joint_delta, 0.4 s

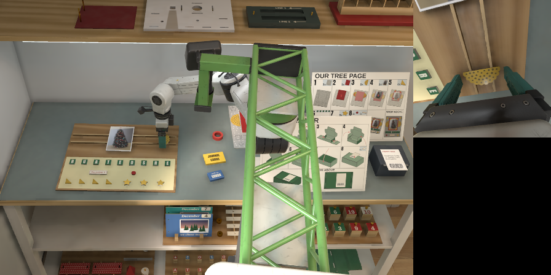R joints -11 76 -112 55 -89 64 -27, 756 389 830, 0 0 -100, 100 10 0, 94. Torso joints 497. Base. Camera -672 112 2225, 72 5 -69, 10 -99 3

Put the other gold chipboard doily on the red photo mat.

R499495498495498496498484 B500500500
